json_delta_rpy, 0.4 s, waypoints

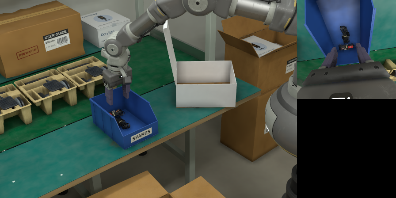R 682 -110 125, 10 -10 -99, 70 71 0, 60. Camera 326 1181 916, 16 -84 -52, -99 -16 -5

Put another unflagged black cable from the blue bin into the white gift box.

{"arm": {"position": {"x": 1.0, "y": -1.2, "z": -103.2}, "rotation": {"roll": 0.0, "pitch": -0.1, "yaw": 0.0}}}
